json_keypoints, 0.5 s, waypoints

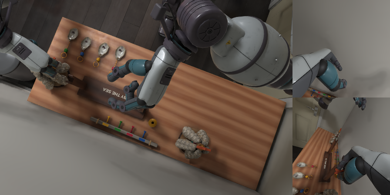R 680 -359 317, 1 4 -100, 38 92 4, 2, tips 21 46 153, 34 68 155, 9 69 154. L 695 -87 549, 33 -74 -59, -92 -40 -1, 20, tips 22 -30 154, 23 -87 155, 9 -54 93. Base. Camera 730 10 1166, -7 -3 -100, -36 93 0
{"right": {"points": [679.1, -363.7, 436.7, 676.1, -369.6, 316.3, 684.6, -349.3, 317.2], "thumb": [21.4, 45.7, 152.9], "index": [34.1, 67.7, 154.5], "middle": [9.1, 68.5, 154.0]}, "left": {"points": [656.0, 1.4, 619.9, 676.9, -95.2, 548.9, 714.0, -79.1, 549.4], "thumb": [21.7, -29.7, 153.5], "index": [22.7, -86.8, 154.7], "middle": [8.7, -54.2, 92.9]}, "base": [0.0, 0.0, 0.000]}

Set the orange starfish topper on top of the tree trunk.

{"right": {"points": [699.8, -442.3, 415.5, 697.1, -448.0, 295.3, 703.6, -429.1, 295.9], "thumb": [24.4, 67.4, 145.3], "index": [31.1, 56.3, 150.5], "middle": [8.0, 58.0, 149.0]}, "left": {"points": [656.4, 1.1, 619.6, 677.3, -95.4, 548.6, 714.2, -79.4, 549.1], "thumb": [21.8, -29.8, 153.5], "index": [22.6, -86.0, 154.6], "middle": [8.6, -54.3, 93.1]}, "base": [0.0, 0.1, 0.000]}
